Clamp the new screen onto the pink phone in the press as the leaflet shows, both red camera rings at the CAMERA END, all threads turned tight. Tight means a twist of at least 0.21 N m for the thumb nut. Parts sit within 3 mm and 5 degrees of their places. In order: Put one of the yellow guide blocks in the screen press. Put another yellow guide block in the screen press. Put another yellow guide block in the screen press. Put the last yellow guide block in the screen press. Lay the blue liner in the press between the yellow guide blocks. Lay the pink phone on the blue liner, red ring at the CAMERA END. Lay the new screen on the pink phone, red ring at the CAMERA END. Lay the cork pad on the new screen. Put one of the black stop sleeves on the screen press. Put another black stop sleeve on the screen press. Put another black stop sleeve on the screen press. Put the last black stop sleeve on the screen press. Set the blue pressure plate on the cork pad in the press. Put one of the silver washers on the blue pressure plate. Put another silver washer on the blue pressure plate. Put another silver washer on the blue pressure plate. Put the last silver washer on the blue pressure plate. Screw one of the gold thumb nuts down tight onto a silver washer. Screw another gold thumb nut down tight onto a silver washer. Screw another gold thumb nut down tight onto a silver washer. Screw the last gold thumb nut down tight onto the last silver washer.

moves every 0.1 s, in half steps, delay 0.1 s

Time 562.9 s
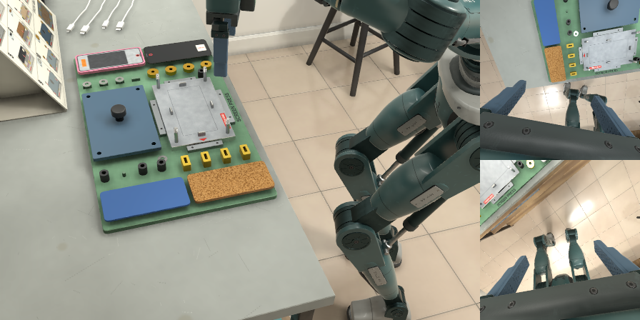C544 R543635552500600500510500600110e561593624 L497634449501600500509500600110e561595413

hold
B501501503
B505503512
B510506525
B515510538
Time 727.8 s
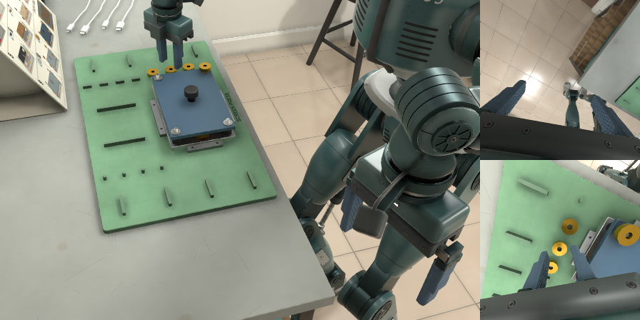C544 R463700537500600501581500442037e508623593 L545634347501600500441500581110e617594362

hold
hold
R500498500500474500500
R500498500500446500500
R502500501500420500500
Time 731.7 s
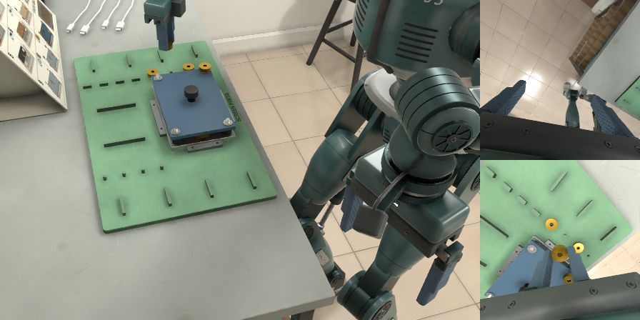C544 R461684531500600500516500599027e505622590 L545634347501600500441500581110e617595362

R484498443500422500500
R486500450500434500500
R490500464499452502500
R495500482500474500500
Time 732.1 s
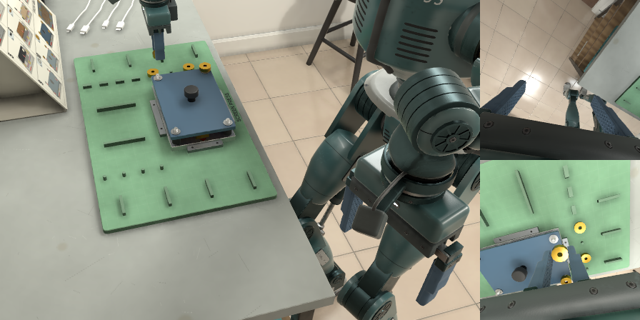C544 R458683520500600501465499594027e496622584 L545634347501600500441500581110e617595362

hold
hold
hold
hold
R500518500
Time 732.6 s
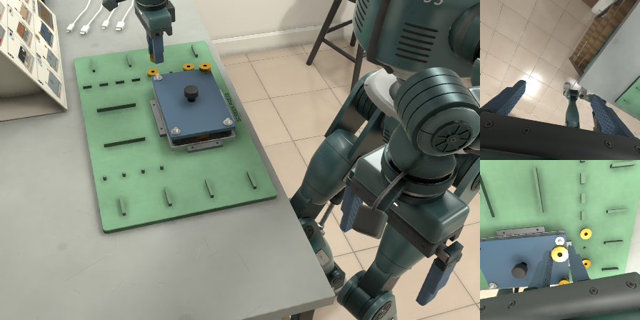C544 R458683519500600501458499591027e496622583 L545634347501600500441500581110e617595362

R500536500
R500540500
R500532500499500502500
R500522500
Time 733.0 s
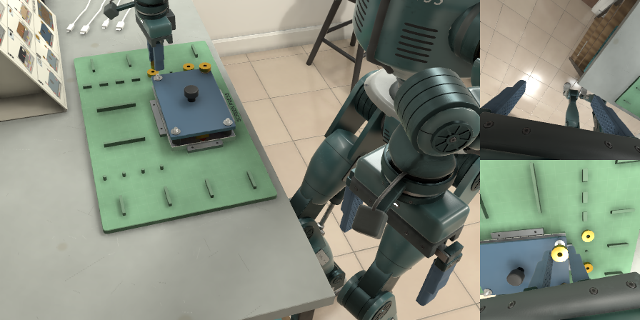C544 R457689519500600501458499591027e495623582 L545634347501600500441500581110e617595362

R502514501
R500510500
R500510500
hold
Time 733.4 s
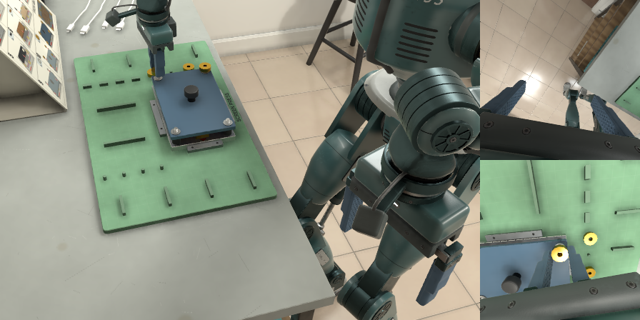C544 R457693519499600501458499591027e495623582 L545634347501600500441500581110e617595362

hold
R500502500500550500500
R500502500500600500500
R500502500500622500500
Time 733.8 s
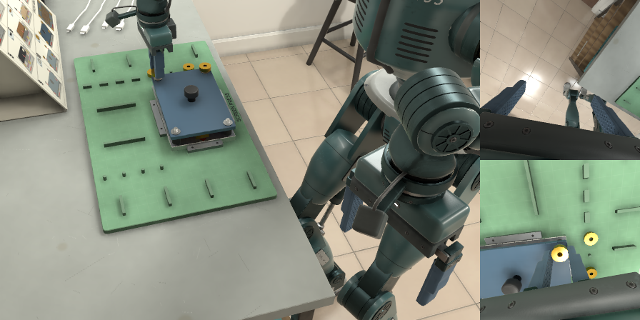C544 R457693519499600501470499595027e495623582 L545634347501600500441500581110e617595362

R500502500500622500500e498494499
R500502500500624500500
R500502500500624500500
R500502500500624500500
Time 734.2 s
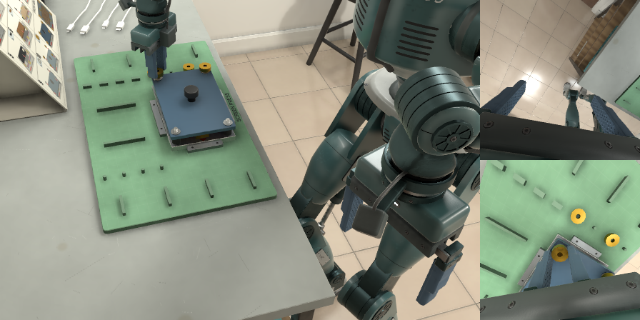C544 R457693519499600501555500584027e495623582 L545634347501600500441500581110e617594361

R500502500500624500500
R500502500499624502500
R500502500499622502500
R500502500500622500500
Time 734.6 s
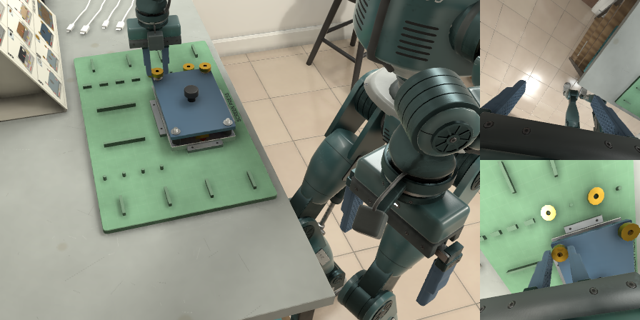C544 R457693519499600501600501499027e495623582 L545634347501600500441500581110e617594361

R500502500500624500500
R500502500500624500500
R502502501500624500500
R502502501500624500500
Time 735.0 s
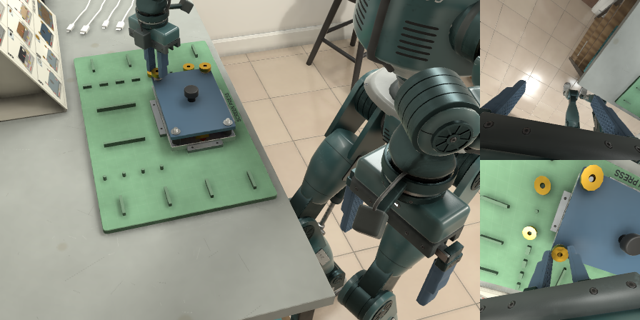C544 R457693519500600501570501429027e495623582 L545634347501600500441500581110e617594361

R502502501500624500500e498494499 Le499500502
R502502501500624500500
R500502500500624500500
R502502501500624500500
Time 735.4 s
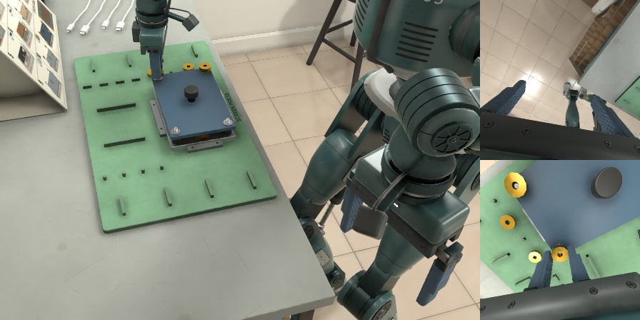C544 R457693519499600500489500401027e495623582 L545634347501600500441500581110e617594362

R502502499500624500500
R501502498500624500500
R501502498500624500500
R501502498500624500500
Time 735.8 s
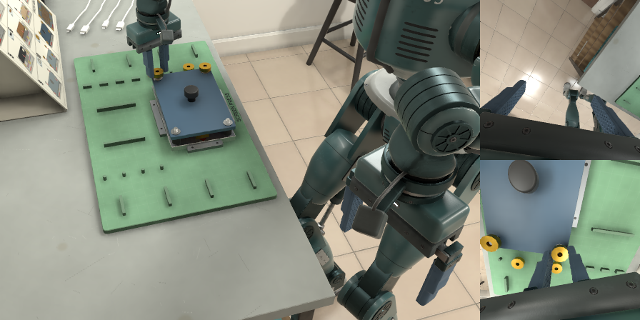C544 R457694519499600501410499456027e495623582 L545634347501600500441500581110e617594362

R501502498498614499500
R501502498498574499500
R500502500500530500500
hold
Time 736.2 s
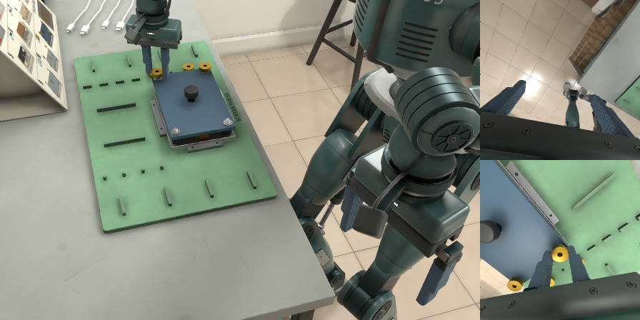C544 R457694519499600501402499521027e495624582 L545634347501600500441500581110e617594362

hold
R501502498500500500510
R501502498500500500507
hold
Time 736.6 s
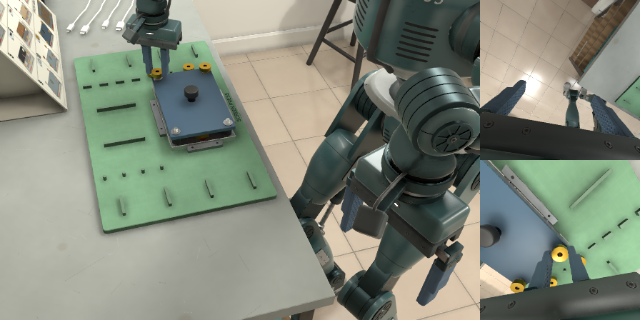C544 R458694519500600501402499522035e495624582 L545634347501600500441500581110e617594362

hold
R500498500500490500500
R500502500500450500500
R500506500500406500500
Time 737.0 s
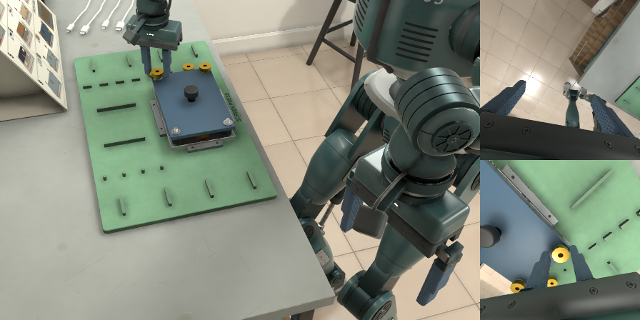C544 R458694519499600501402499520034e495624582 L545634347501600500441500581110e617594362

R499508502500384500500
R499508502500378500500
R500508500500376500500
R500508500500376500500
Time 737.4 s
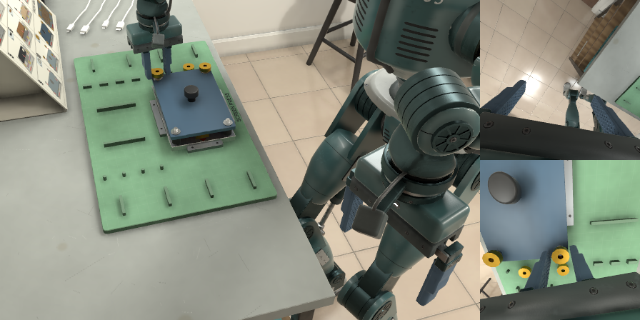C544 R458695519499600501415500447034e495624582 L545634347501600500441500581110e617594362

R500504500500378500500
R498502499500378500500
R500500500500376500500
R500500500500378500500
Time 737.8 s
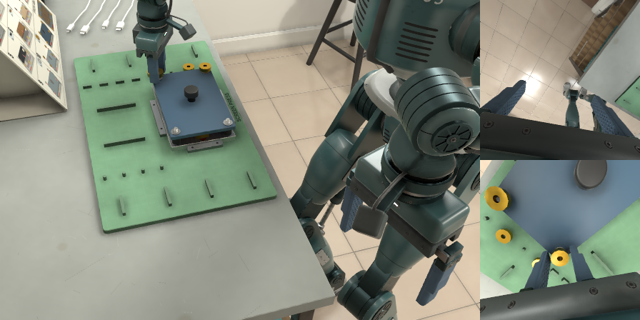C544 R457696519499600501488500401034e495624582 L545634347501600500441500581110e617594362

R500500500500378500500
R500500500501378498500
R500500500501378498500e496494499
R500500500500376500500
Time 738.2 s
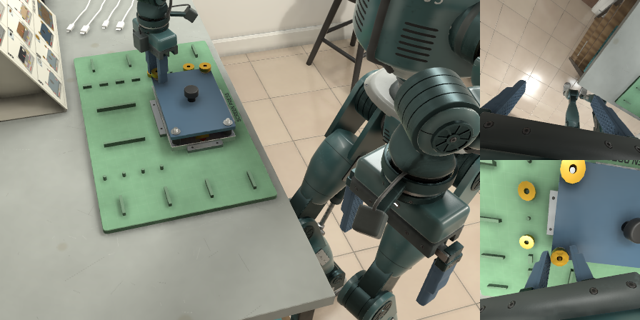C544 R458696519500600501577501436034e495624582 L545634347501600500441500581110e617594362

R500500500500376500500
R502502501500378500500
R500500500500378500500
R500500500500378500500
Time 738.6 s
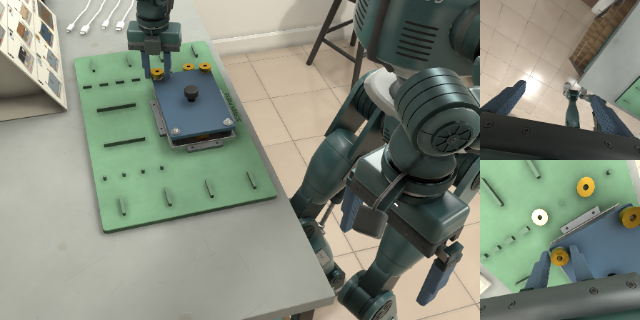C544 R458696519499600501600501509034e495624582 L545634347501600500441500581110e617594362

R500500500500378500500
R500500500500376500500
R500500500501376498500
R500500500501376498500
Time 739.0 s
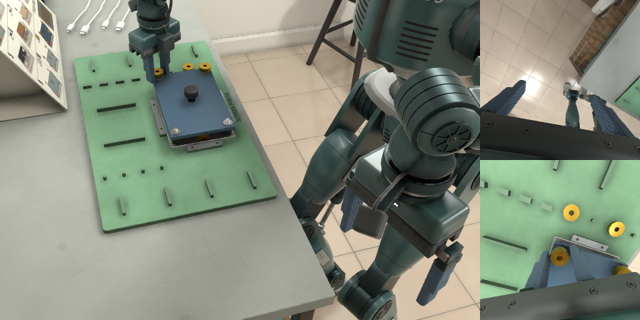C544 R458696519499600500556500583034e495624582 L545634347501600500441500581110e617594362

R500500500500378500500
R500500500500378500500
R500500500500378500500
R500500500500384500500e498492499 Le499500502
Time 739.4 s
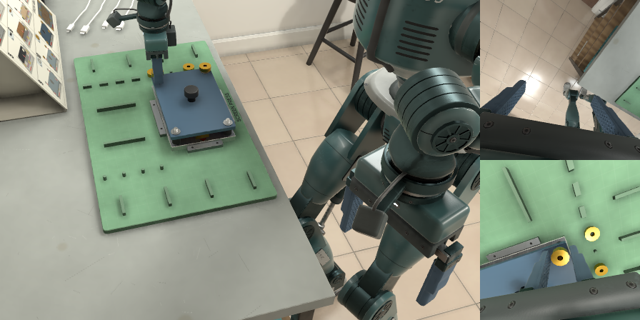C544 R458696519499600500471499596034e495625582 L545634347501600500441500581110e617594362

R500500500500428500500
R498498499500470500500
hold
hold
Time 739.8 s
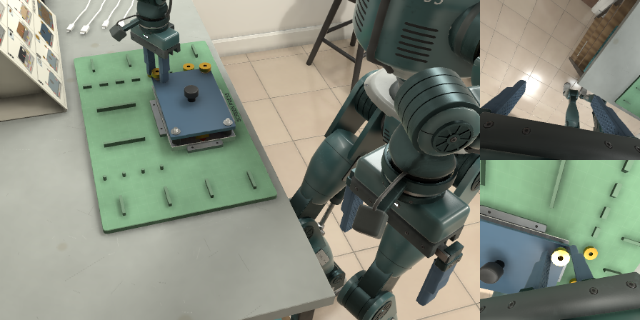C544 R457696519499600500425499567034e495624582 L545634347501600500441500581110e617594362

R500500500500502500466
hold
R499500502500500500500
hold
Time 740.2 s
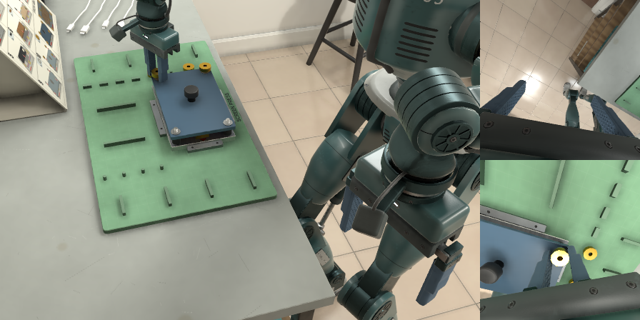C544 R457696519499600500425499567027e495624582 L545634347501600500441500581110e617594362

R499500502500508500500
R500500500500550500500
R500500500500594500500
R500500500500618500500
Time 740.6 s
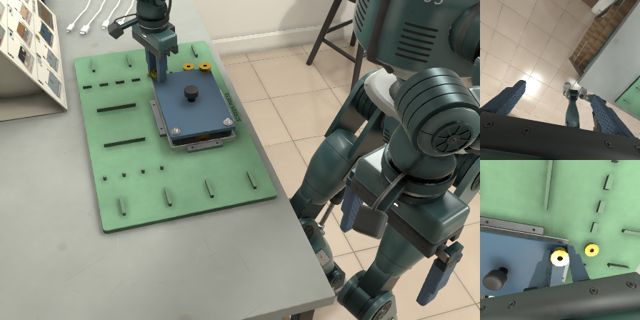C544 R457696519499600500443499582027e495624582 L545634347501600500441500581110e617594362

R500500500500622500500
R500500500500622500500
R500500500500622500500
R500500500500622500500
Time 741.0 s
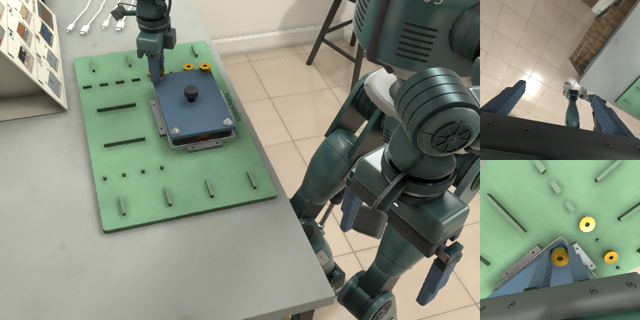C544 R457696519500600500537500593027e495624582 L545634347501600500441500581110e617594362

R500500500500624500500
R500500500500624500500
R500500500500622500500
R500500500500624500500
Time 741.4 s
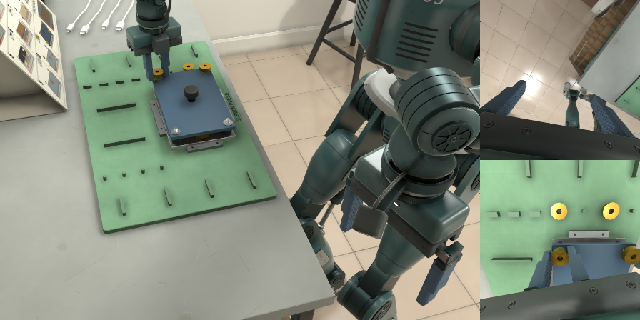C544 R457696519500600500596500529027e495624582 L545634347501600500441500581110e617594362

R500500500502622501500
R500500500502622501500
R500500500500622500500e499496502
R500500500499624502500
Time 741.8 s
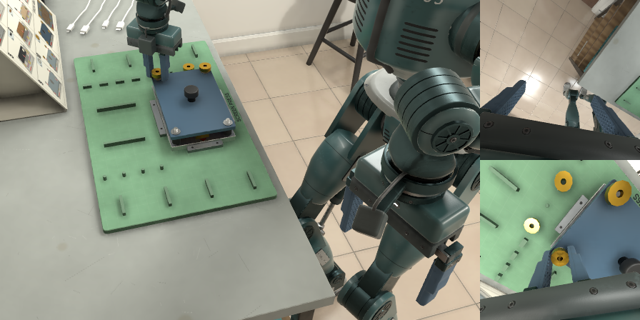C544 R457696519500600500583500445027e495624582 L545634347501600500441500581110e617594362

R500500500500624500500
R500500500500624500500
R500500500500624500500
R500500500500624500500
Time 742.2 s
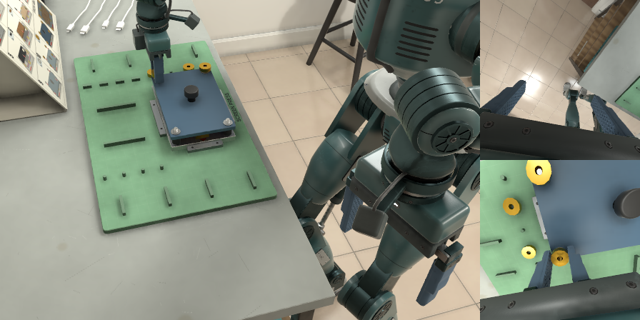C544 R457696519500600500509500400027e495625582 L545634347501600500441500581110e617594362

R500500500500622500500
R500500500500622500500
R499500502500622500500e498494499
R499500502500624500500
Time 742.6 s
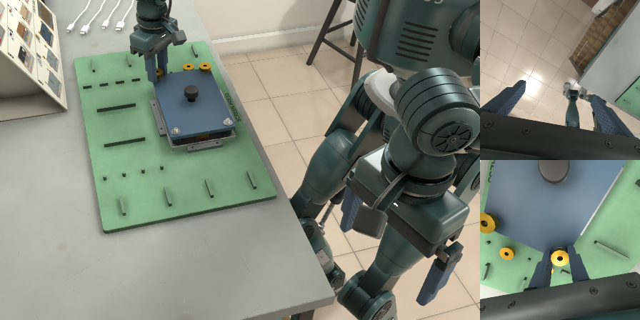C544 R457697519499600500437500422027e495625582 L545634347501600500441500581110e617594362

R499500502502624501500
R499500502502624501500
R500500500500616500500
R500500500500574500500
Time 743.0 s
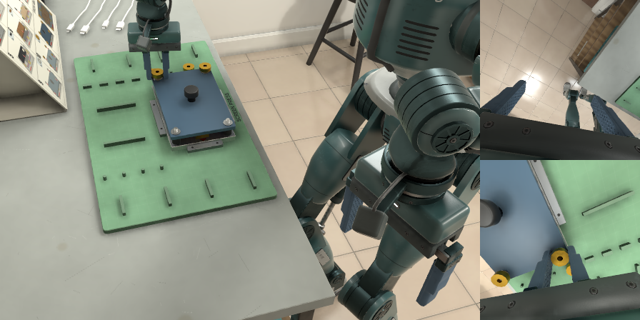C544 R457697519499600501400499500027e495624582 L545634347501600500441500581110e617593362

hold
R499500502500504500500
hold
R499500502500500500510
R499500502500500500507
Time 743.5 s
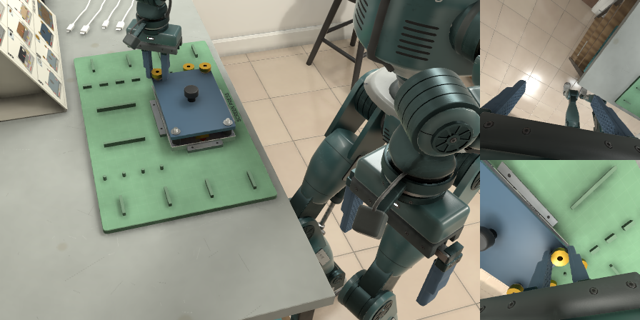C544 R457697519499600500402499522027e495624582 L545634347501600500441500581110e617593362

hold
hold
R501500498500492500500
R501500498500450500500
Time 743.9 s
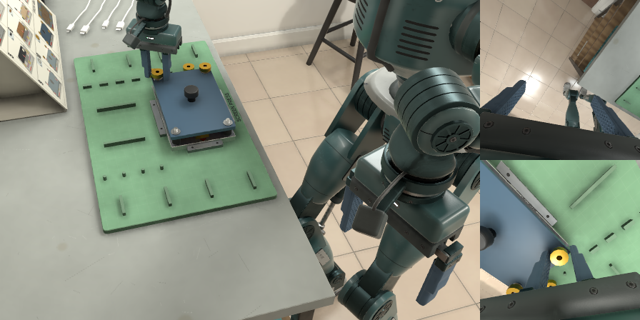C544 R457697519499600500402499521034e495624582 L545634347501600500441500581110e617593362

R501498498500406500500
R500498500500384500500
R502500501500378500500
R502500501500378500500
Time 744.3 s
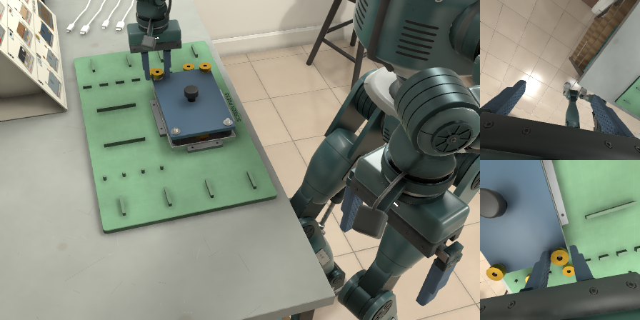C544 R457696519499600500406500466034e495624582 L545634347501600500441500581110e617593362

R500498500500378500500
R498498499500378500500
R500500500500378500500
R500502500500380500500
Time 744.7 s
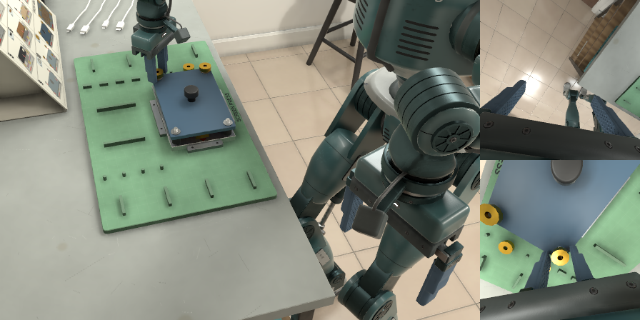C544 R457696519499600500466500406034e495625582 L545634347501600500441500581110e617593362

R500500500500378500500
R500500500500378500500
R500500500500378500500
R500500500500378500500
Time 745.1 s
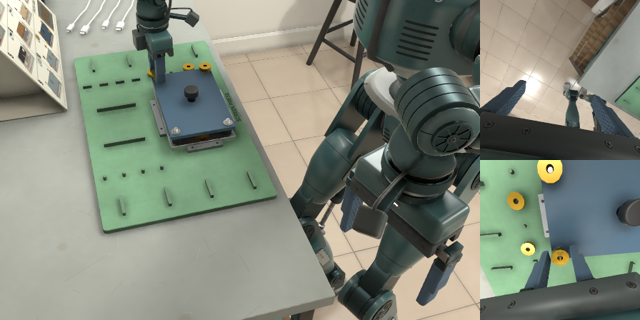C544 R458696519499600501560501420034e495625582 L545634347501600500441500581110e617593362

R500500500500378500500e498494501
R500500500500378500500
R498500499500380500500
R499500502500380500500
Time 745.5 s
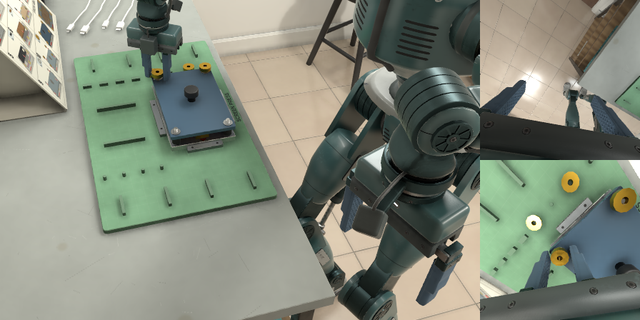C544 R457696519499600500599501485034e495624582 L545634347501600500441500581110e617593362

R500500500500378500500
R502500501501378498500
R500500500501378498500
R500500500500378500500
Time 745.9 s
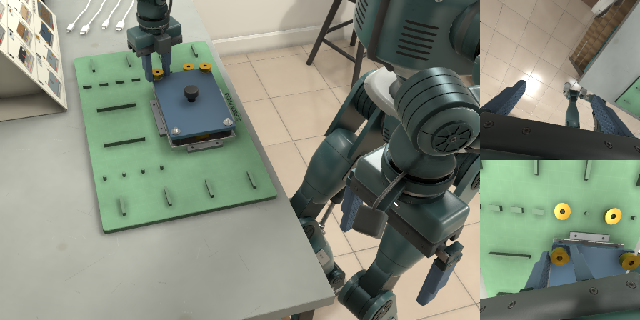C544 R458696519500600501567500575034e495625582 L545634347501600500441500581110e617593362

R500500500500378500500
R500500500500378500500
R500500500500378500500
R500500500500378500500
